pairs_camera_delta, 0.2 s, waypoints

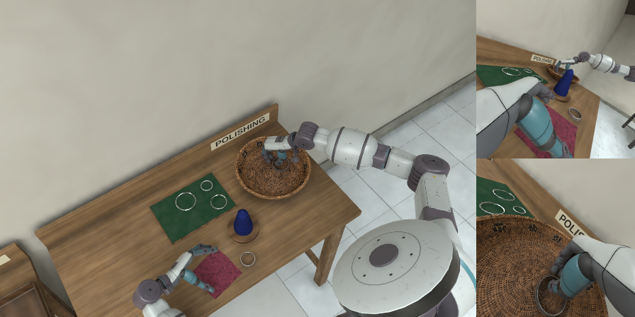R 148 7 1932, 0 56 83, -87 -41 27, 18, tips 21 39 153, 29 77 154, 6 77 155. L -95 397 1646, 86 26 43, -3 88 -48, 119, tips 21 14 152, 30 -130 154, 6 -130 155. Base. Camera 1619, -4 -57 -82

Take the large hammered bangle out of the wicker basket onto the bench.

R: position x=+1 y=+6 z=+7 grip=-1 thumb thumb_x=+0 thumb_y=+0 thumb_z=+0 | L: position x=+0 y=+0 z=+1 rotation rx=-0.1 ry=+0.0 rz=+0.0 grip=-1 thumb thumb_x=+0 thumb_y=+0 thumb_z=+0 index index_x=+0 index_y=+0 index_z=+0 middle middle_x=+0 middle_y=+0 middle_z=+0 | base forward=+0 left=+0 turn_left=+0.0
